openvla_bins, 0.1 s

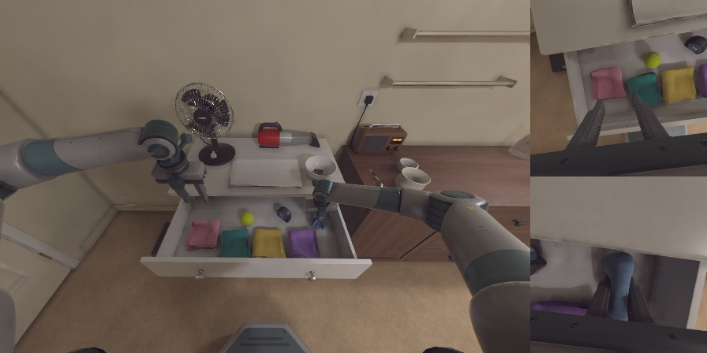R 258 211 868, 14 61 78, 99 -8 -12, 24. L -236 75 604, 0 61 79, 100 1 -1, 52. Base. Head 0 44. Camera 785, 0 -72 -70

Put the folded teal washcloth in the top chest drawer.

128 128 128 128 128 128 127 128 128 128 128 128 128 103 128 128 128 128 128
